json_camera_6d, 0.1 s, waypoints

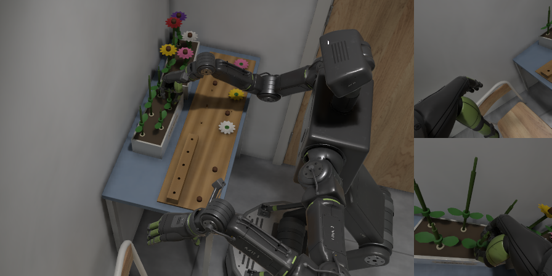R -142 -147 1819, -22 78 58, -84 -46 30, 18, tips 15 24 124, 15 70 126, 6 44 73, -10 40 66, -22 39 60. L -83 261 1283, -5 60 80, 97 23 -11, 96, tips 15 12 123, 21 -106 124, 4 -106 125, -13 -107 122, -28 -104 102. Base. Camera 2254, 5 -60 -80
{"right": {"position": [-0.142, -0.147, 1.819], "rotation": [-0.498, 0.419, -0.759, -0.838, -0.457, 0.297], "gripper": 0.018, "thumb": [0.015, 0.024, 0.124], "index": [0.015, 0.070, 0.126], "middle": [0.006, 0.044, 0.073], "ring": [-0.010, 0.040, 0.066], "little": [-0.022, 0.039, 0.060]}, "left": {"position": [-0.083, 0.261, 1.283], "rotation": [0.247, -0.766, 0.594, 0.968, 0.226, -0.111], "gripper": 0.096, "thumb": [0.015, 0.012, 0.123], "index": [0.021, -0.106, 0.124], "middle": [0.004, -0.106, 0.125], "ring": [-0.013, -0.107, 0.122], "little": [-0.028, -0.104, 0.102]}, "base": [0.000, 0.000, 0.000]}

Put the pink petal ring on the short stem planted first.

{"right": {"position": [-0.127, -0.179, 1.794], "rotation": [-0.488, 0.424, -0.763, -0.844, -0.450, 0.290], "gripper": 0.049, "thumb": [0.015, 0.003, 0.124], "index": [0.015, 0.091, 0.126], "middle": [0.006, 0.044, 0.074], "ring": [-0.010, 0.040, 0.066], "little": [-0.022, 0.039, 0.060]}, "left": {"position": [-0.083, 0.261, 1.283], "rotation": [0.247, -0.765, 0.594, 0.968, 0.227, -0.111], "gripper": 0.096, "thumb": [0.015, 0.012, 0.123], "index": [0.021, -0.106, 0.124], "middle": [0.004, -0.106, 0.125], "ring": [-0.013, -0.107, 0.122], "little": [-0.028, -0.104, 0.102]}, "base": [0.000, 0.000, 0.000]}
